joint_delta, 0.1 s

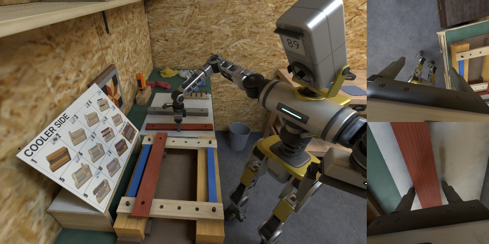R joints 56 98 -85 101 89 -61 36, 284 -525 27, 0 0 -100, -55 -84 0, 67. L joints 135 53 -104 98 -60 109 -106, 387 264 389, 0 0 -100, 46 -89 0, 110. Torso joints 468. Base. Camera 729 268 737, -41 -69 -60, -85 52 -1

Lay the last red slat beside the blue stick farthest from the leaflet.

R500500500500500500500460 B500500500
